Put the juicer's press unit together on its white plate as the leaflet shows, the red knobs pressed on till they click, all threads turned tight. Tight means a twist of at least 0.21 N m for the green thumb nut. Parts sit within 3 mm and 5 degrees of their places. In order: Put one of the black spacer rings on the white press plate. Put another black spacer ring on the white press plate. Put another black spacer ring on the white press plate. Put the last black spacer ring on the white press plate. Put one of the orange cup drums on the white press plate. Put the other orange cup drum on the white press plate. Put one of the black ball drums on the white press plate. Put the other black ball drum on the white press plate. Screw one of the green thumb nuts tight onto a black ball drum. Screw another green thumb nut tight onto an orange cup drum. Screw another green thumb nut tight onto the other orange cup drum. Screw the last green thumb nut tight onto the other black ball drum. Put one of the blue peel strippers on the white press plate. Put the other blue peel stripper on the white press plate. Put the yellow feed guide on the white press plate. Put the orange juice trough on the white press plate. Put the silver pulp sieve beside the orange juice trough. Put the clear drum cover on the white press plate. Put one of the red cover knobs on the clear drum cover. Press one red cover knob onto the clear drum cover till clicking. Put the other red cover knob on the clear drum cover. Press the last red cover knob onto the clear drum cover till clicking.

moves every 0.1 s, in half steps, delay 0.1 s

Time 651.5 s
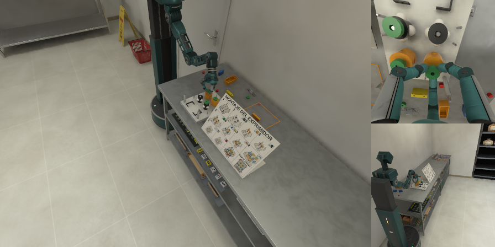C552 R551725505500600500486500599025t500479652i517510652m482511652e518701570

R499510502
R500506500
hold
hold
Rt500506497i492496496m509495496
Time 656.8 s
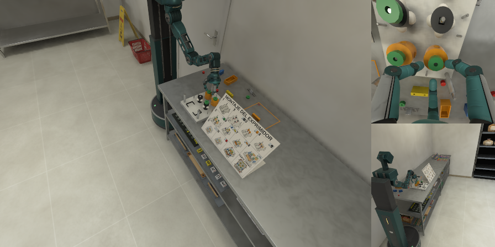C552 R555727509500600500486500599047t500469652i530517653m474515652e520701572

R429502449i498499500
R482502424t500512498
R547498435t500504499
R578498488t500501500m509495499
R571502549t500499500m508495498
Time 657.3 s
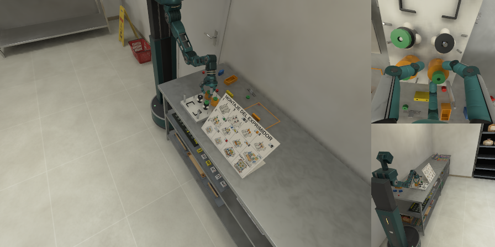C552 R552727499500600500486500599047t500470652i527515653m469518653e517698567

R509502579m502499500
R456500574i490494498
R424498511
R429502449i499499499
R482502424t500511498
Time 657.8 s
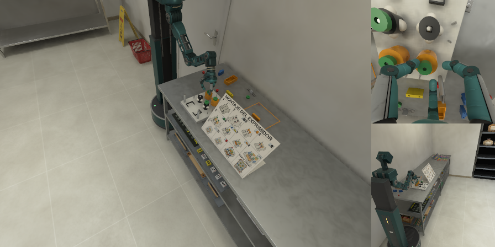C552 R548727508500600499486501599049t500464653i526515653m473516653e516706574

R547498435t500503499
R578500488m509495498
R571502549t500499500m509495498
R509502579m503499499
R456500574i491495499
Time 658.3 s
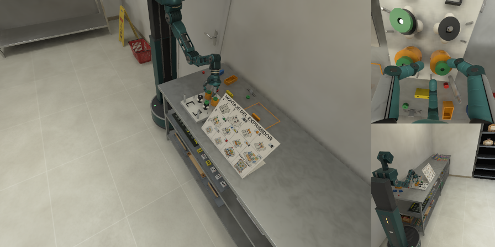C552 R557727505500600500486500599051t500469652i535520654m474515652e520698569

R426498512i494496499m499501500
R430502450i498499500
R482502424t500512498
R547498435t500504499
R578500488t500501500m508495499
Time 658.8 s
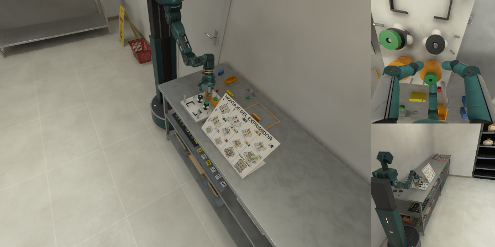C552 R548727501501600501485499599052t500469652i527515653m464521654e515702569

R571502549m508495498
R509502579m503499500
R456500574t500499500
R424500511i494496498m499500500
R427502447i498499499
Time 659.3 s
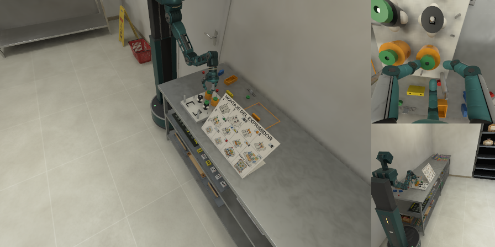C552 R552727511501600498485502599053t500458654i528516653m473515653e518705574

R482502424t500512498
R543498435t500504499i501500500
R549500482t500501500m509495499
R519504535t500502500i498499500m501499498
R499506543m502499499
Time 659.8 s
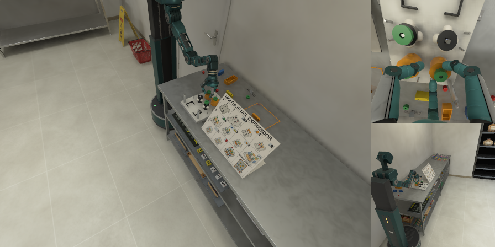C552 R552728501500600500486500599046t500470652i527516652m472516653e518698567

Rt500506499i492495498m507496498
R497500505t500502500i498499500m503498500
Rm503498501
Rt500501500i499500500m501500500
Rt500506498i492495497m508496497
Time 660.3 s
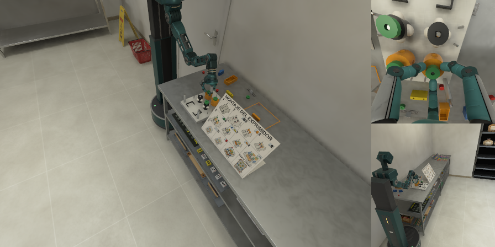C552 R551728505500600500486500599038t500474652i523513652m474515652e517702571

R500498500500498500500t500499500i500500501m501500500
R499498502500484500500t500497501i503502501m500500501
R500498500500470500500t500499501i503502501m498501502
R500500500500476500500t500503501m502499501
Rm504498500
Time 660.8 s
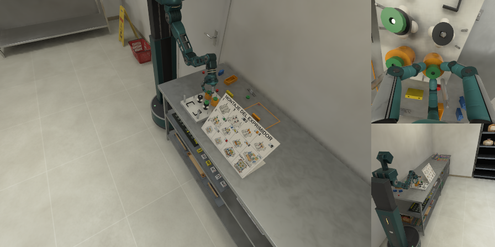C552 R551728505500600500473500596036t500474652i523513652m477514652e516703571

R500500500500498500500t500504500m504498500
Rt500505500m504498500
Rt500505500m504498500
R500500500500504500500t500500499m504498500
R500500500500528500500t500505498i496497499m505497498
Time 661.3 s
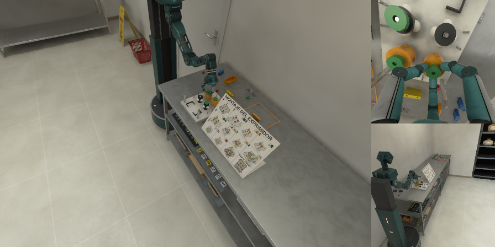C552 R551728505500600500471500596030t500479653i523513652m481511653e516703571

R499500502500552500500t500512494i486492494m514492492
R500500500500566500500t500516493i482490492m518490490
R498500499500568500500t500514494i488493494m515491492
R498498499500568500500t500516493i487492493m516490491
R497498501500568500500t500517492i484491492m519489489
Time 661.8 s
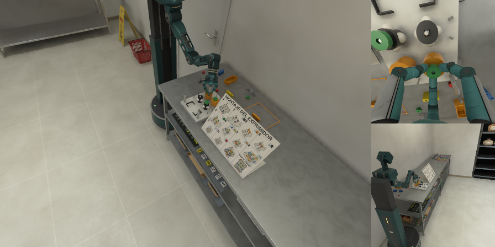C552 R552728505501600500520500598025t500480652i519511651m483510652e520700571

R497500501500568500500t500519491i482489490m521487487
R498498503502564501500t500519490i478487487m523486485
R498498503502542501500m522487486
Rm522487486
hold
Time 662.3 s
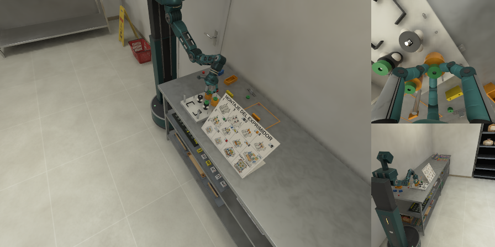C552 R552728504500600500563500577023t500482652i520512651m484509651e525693568

hold
R498498506500524500500
R498498506500548500500
R499498504502558501500
R499498504503556499500
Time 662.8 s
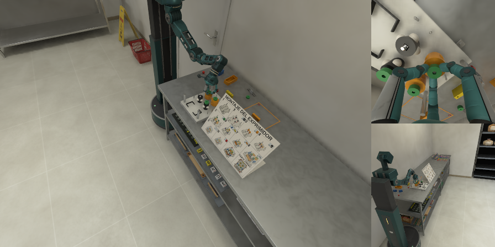C552 R551728504500600499578501562023t500482652i520512651m484509651e526690567

R498498506501538498500
hold
R501498506
hold
hold
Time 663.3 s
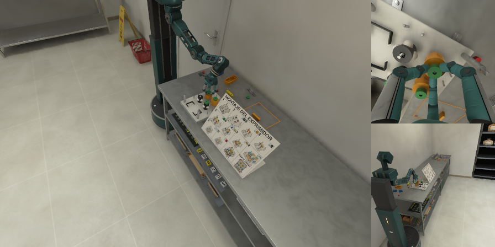C552 R551728504500600499589500545023t500482651i520512651m484509651e528684564

Rt500514494i483489491m517491491
Rt500505498i494496497m506497497
Rt500499500i501500500m499500500
Rt500499500
Rt500498500i501501500m499501500
R502500504502494501500t500501500i499500500m501499500
R502500504502460501500t500498499i502501500m498501499
R502502504501424498500t500498499m498501499
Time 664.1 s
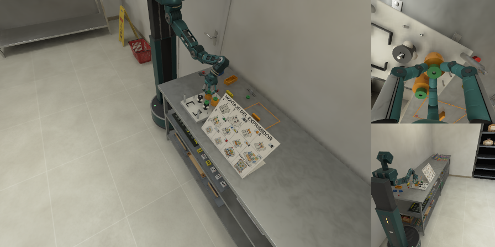C552 R551728504500600499589501545029t500479652i522513651m482511652e528684564

R501502503501406498500t500498499i501500500m497501499
R499500502500404500500t500499499i498499500
R500498500497404501500m499500500
R500500500498404499500
R500500500500404500500t500501500
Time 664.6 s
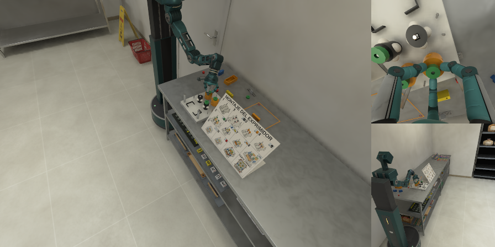C552 R551728505500600500531500595032t500476651i522513651m479512651e522698570

R498500499500412500500t500499501i500500501m500500501
R498500499500444500500t500501501i498499501m502499501
R497500501500478500500t500502501i501501500m502499501
R500500500t500503501i502501500m503498501
Rt500504500i502501500m504498500
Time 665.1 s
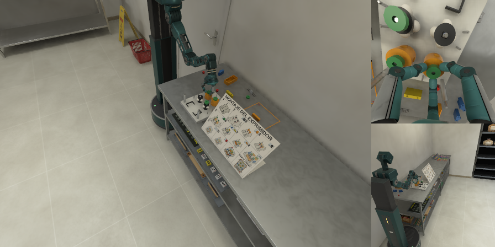C552 R551728505500600500471500596030t500477652i521512652m480512652e516703571

Rt500499500m504498500
R499500502500504500500t500503499i495497499m505497498
R499500502500528500500t500510495i487492494m513493493
R498500499500552500500t500513495i485491493m514492492
R500500500500564500500t500511495i490494495m512493493
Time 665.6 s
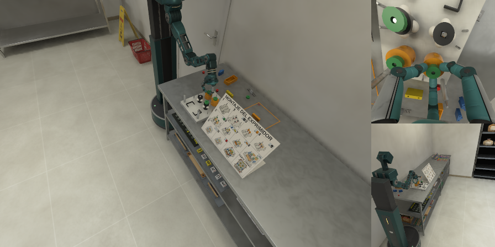C552 R551728505500600500479500598027t500478652i520512652m482510652e517703571

R499498497500568500500t500512495i488493495m514492493
R497500498500570500500t500515493i486492493m516491491
R497500501500570500500t500516492i483490491m518489489
R498500503502568501500t500516492i480488489m520488488
R499500504502564501500t500518491i477486486m522486486
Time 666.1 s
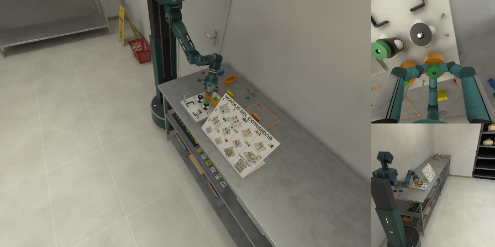C552 R552728504501600499538500593024t500481651i520512651m483510651e522698570

R502498504500542500500i479487487m525485484
R503500499500518500500i480488488m525485485
R503500499
hold
R503500499500506500500
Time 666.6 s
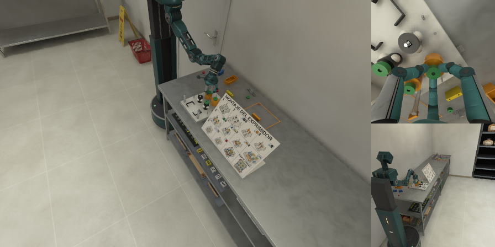C552 R551728505500600500563500578024t500481651i518511651m482511652e525693568

R503500499500526500500
R503500499500548500500
R500500500500558500500
R497500501502556501500m522486485
R496500502502538501500m521486486
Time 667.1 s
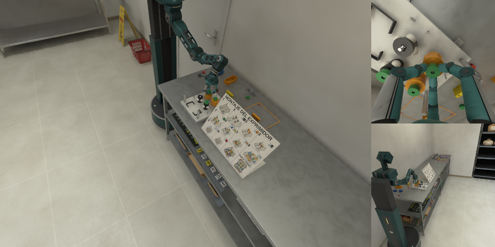C552 R552728505500600499581500559024t500479652i518511651m484509651e527688566

Ri478487487m520487486
Rm520487487
Rm521487487
Rt500513494i482489491m516490491
Rt500505498i494496497m506496497
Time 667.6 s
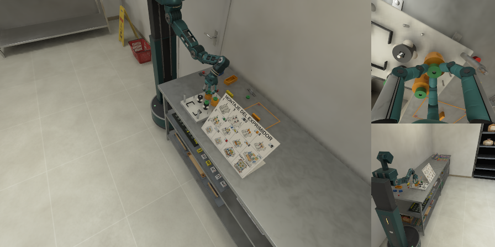C552 R551728504500600499589501545023t500481651i520512651m484509651e528684564

Rt500499500i501500500m499500500
Rt500499500
Rt500498500i501501500m499501500
Rt500498499i502501500m499501499
R501498503
R506478502499496497500t500492500i507504501m492505500
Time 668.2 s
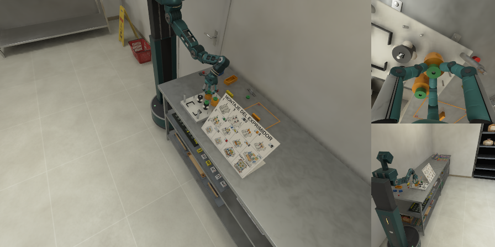C552 R551728505500600499590501544030t500477652i522513651m481511652e528684564

R513458502498490496500t500488501i507504501m489506501
R528458505496480495500
R540474508493470493500t500496500i502501500m495503500
R548490508491464492500m499501500
R547502506490464493500t500501500
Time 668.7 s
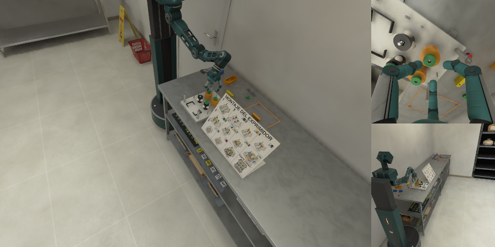C552 R557720506504600497583499556051t500466652i529517652m471517652e530684566

R547504506488466492500
R549506507488466492500
R549506507488466492500
R549506507487464494500
R549506507485466494500
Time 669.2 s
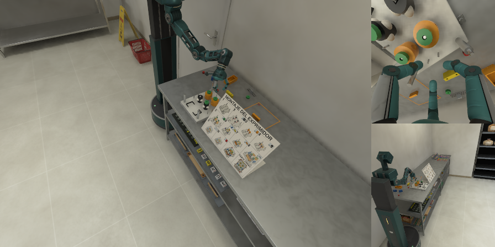C552 R570721507512599490561501579050t500467652i528516652m471517652e532690572

R549508507485466494500
R549506507486466495500
R548506508486466495500
R549506507485466494500
R547508506483468496500
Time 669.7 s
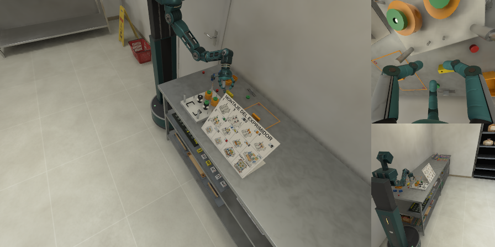C552 R583723509521596482533510594050t500467652i528516652m471517652e533695577

R549506507483468496500
R550506508481468496500
R549508507481468496500
R550506508481468496500
R549508507481468499500
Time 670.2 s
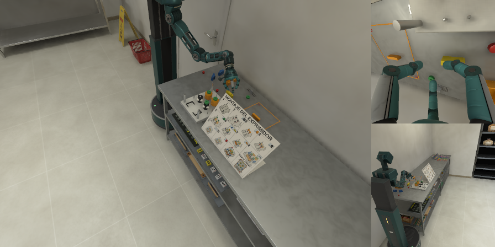C552 R596725510530592475505525597050t500467652i528516652m471517652e533700582

R549508507480468498500
R552508506478470500500
R552506506478470500500
R552506506478470500500
R549508507478470500500
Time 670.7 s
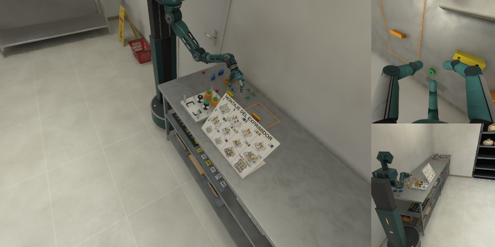C552 R610726512538587468478542588050t500467652i528516652m471517652e534701585

R550508508476470500500
R550506508476472500500
R552506506476472500500
R552506506474472502500
R549506507476474503500
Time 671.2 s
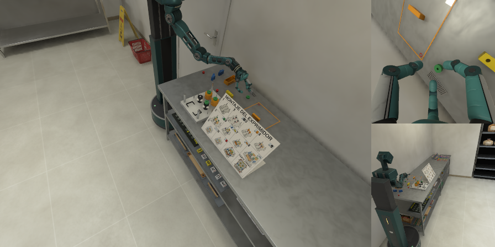C552 R624728513547580462456559568050t500467652i528516652m471517652e536700586

R546506507479478502500
R537504503482482502500
R525504503487486501500
R513502502493492500500
hold
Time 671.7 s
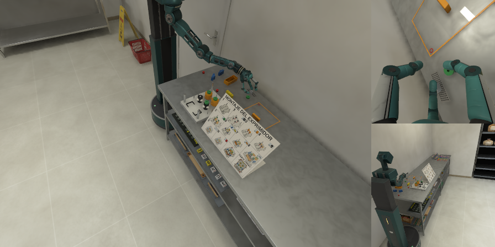C552 R635729515552574457443568547050t500467652i528516652m471517652e540694585

hold
hold
R498504499
R498518499e500518500
R500536500e500534500
R500546500e502544501
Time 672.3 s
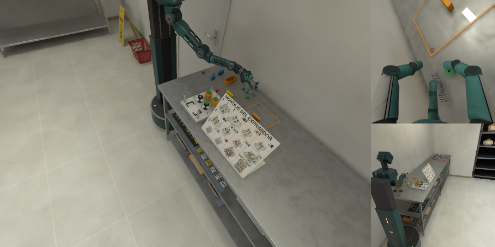C552 R635731515553573457443568546050t500467652i528516652m471517652e540695585

R503540499e502542501
R500528500e500534500
R500510500e500516500
hold
hold
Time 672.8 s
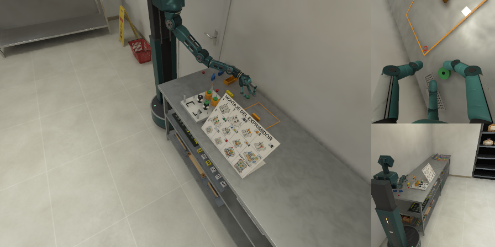C552 R635740515553573457443568546050t500467652i528516652m471517652e540704585

hold
hold
R498512499500502500500
R497524501t500502500i498499500m502499500
R497528501
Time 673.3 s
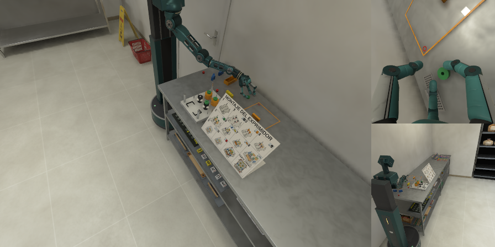C552 R635741515553573457443568546050t500467652i528516652m471517652e540704585

R499526502t500506498i493496498m507496498
R500520500t500500501i500500501m500500501
R502512501t500504499i495497499m505497499
R500506500t500500501i500500501m499500501
Rt500501500i499499500m501499500
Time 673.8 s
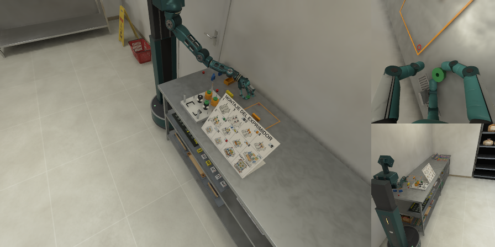C552 R635746515553573457443568546040t500471652i524514652m475514652e541703585

Rt500505499i494497498m506497498
Rt500504500i497498500m503498500
hold
Rt500499501i500500501m500500501
Rt500502499i495497498m505497498
Rt500507497i489494495m511494495
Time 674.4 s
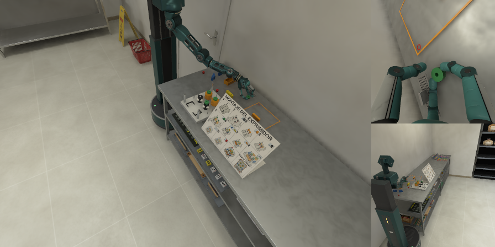C552 R635746515553573457443568546035t500475652i522513652m477513652e541703585

Rt500511495i485491492m515491492
Rm514492493
Rt500504498
Rt500501500
hold
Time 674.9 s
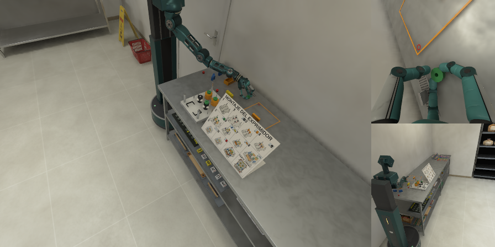C552 R635746515553573457443568546025t500485648i520512651m479512651e541703585

hold
R500494500
R500480500e498482499
R500464500500498500500e498464499
R500454500e498456499
R497460501e500460500
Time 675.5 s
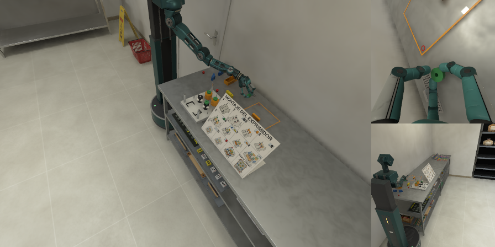C552 R635741515553573457443568546025t500485648i520512651m479512651e541699585

R499470502e500468500
R500488500
hold
hold
hold
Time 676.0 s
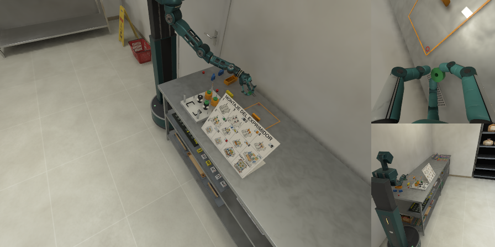C552 R635736515553573457443568546025t500485648i520512651m479512651e541693585

hold
R487502508500504500500
R478504519500506500500
R472508527500506500500
R459508535500508500500
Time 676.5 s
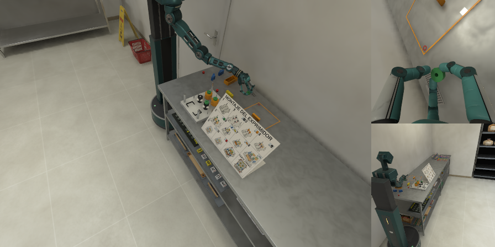C552 R632737517552573456444568547025t500485648i520512651m479512651e538698587

R436516551500514500500
R425520560500516500500
R425520560500518500500
R442524545500514500500
R465532527500508500500
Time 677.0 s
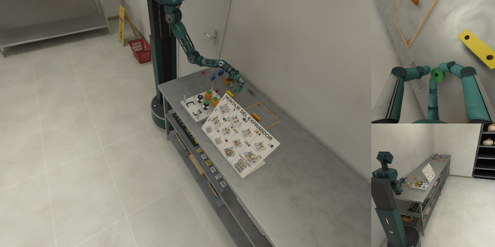C552 R615742531546573450451568554025t500485648i520512651m479512651e524717601

R485526511500504500500
R496514502
hold
hold
hold
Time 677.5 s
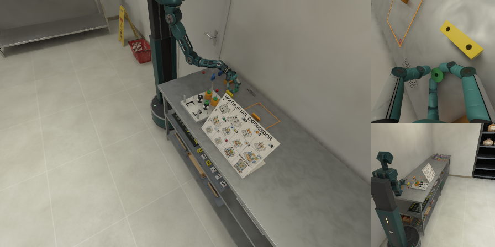C552 R612746533545573449452568555025t500485648i520512651m479512651e520721604

Rt500498501i489494495m511494495
Rt500491503i498499499m503498499
Rt500484504i506504501m494503501
Rt500484503i509505501m492505501
Rt500489502i509505501m491505501
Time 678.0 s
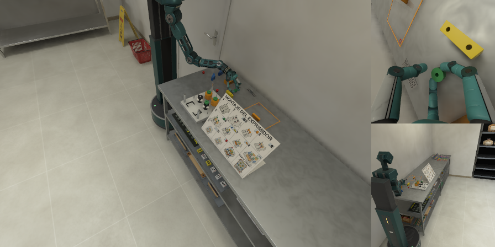C552 R612746533545573449452568555037t500474651i523514652m477514651e520721604

R500496500t500498501i503502501m497502501
R500476500502500501500m501500501
R500458500505500506500i498499500
R500464500515500513500
R501482498522500520500
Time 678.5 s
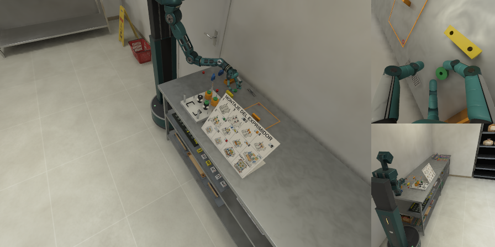C552 R612741533543576451450565557047t500469652i528516653m472516653e521720604

R501496498527500524500
R500502500529500525500
R500502500529500525500
R500502500529500525500
R501502498527500524500
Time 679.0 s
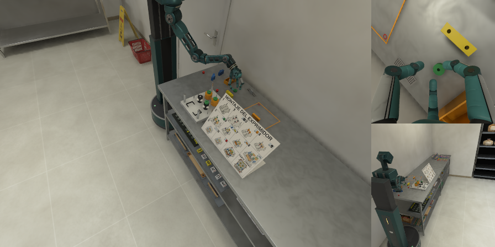C552 R611740533524593472439537570046t500469652i528516652m473516653e531711596

R501504498527500524500
R501504498527500524500
R500502500524500521500
R500502500518500517500
R500502500514500512500
